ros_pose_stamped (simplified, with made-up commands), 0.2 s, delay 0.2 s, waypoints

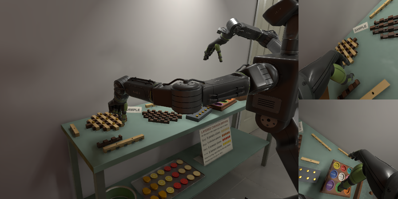R 463 -103 328, 1 0 -100, 100 0 1, 96, tips 15 -12 123, 21 106 124, 4 106 125, -13 107 122, -28 104 102. L 482 550 90, 0 -1 -100, -98 19 -1, 17, tips 15 -24 124, 15 -69 125, 7 -43 74, -10 -40 66, -21 -39 59. Base. Camera -297 968 484, 76 -57 -32, -60 -80 0
right_pose: {position: {x: 0.4629, y: -0.1026, z: 0.3284}, orientation: {x: 0.707, y: 0.707, z: 0.001, w: 0.003}}
right_gripper: {position: 0.0960}
right_thumb: {thumb_x: 0.0150, thumb_y: -0.0120, thumb_z: 0.1231}
right_index: {index_x: 0.0211, index_y: 0.1056, index_z: 0.1242}
right_middle: {middle_x: 0.0040, middle_y: 0.1063, middle_z: 0.1253}
right_ring: {ring_x: -0.0125, ring_y: 0.1067, ring_z: 0.1216}
right_little: {little_x: -0.0281, little_y: 0.1044, little_z: 0.1022}
left_pose: {position: {x: 0.4821, y: 0.5500, z: 0.0901}, orientation: {x: 0.636, y: -0.772, z: 0.005, w: 0.001}}
left_gripper: {position: 0.0171}
left_thumb: {thumb_x: 0.0150, thumb_y: -0.0243, thumb_z: 0.1240}
left_index: {index_x: 0.0154, index_y: -0.0694, index_z: 0.1252}
left_middle: {middle_x: 0.0066, middle_y: -0.0434, middle_z: 0.0741}
left_ring: {ring_x: -0.0100, ring_y: -0.0402, ring_z: 0.0661}
left_little: {little_x: -0.0212, little_y: -0.0394, little_z: 0.0594}
base: {forward: 0.0000, left: 0.0000, turn_left: 0.000}

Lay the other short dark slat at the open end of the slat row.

right_pose: {position: {x: 0.4627, y: -0.1027, z: 0.3285}, orientation: {x: 0.707, y: 0.707, z: 0.000, w: 0.000}}
right_thumb: {thumb_x: 0.0149, thumb_y: -0.0120, thumb_z: 0.1231}
left_pose: {position: {x: 0.4677, y: 0.5991, z: 0.0854}, orientation: {x: 0.675, y: -0.738, z: 0.000, w: -0.002}}
left_gripper: {position: 0.0172}
left_thumb: {thumb_x: 0.0155, thumb_y: -0.0242, thumb_z: 0.1240}
left_index: {index_x: 0.0154, index_y: -0.0693, index_z: 0.1252}
left_middle: {middle_x: 0.0066, middle_y: -0.0435, middle_z: 0.0743}
left_ring: {ring_x: -0.0100, ring_y: -0.0404, ring_z: 0.0661}
left_little: {little_x: -0.0216, little_y: -0.0389, little_z: 0.0586}
base: {forward: 0.0000, left: 0.0003, turn_left: 0.001}
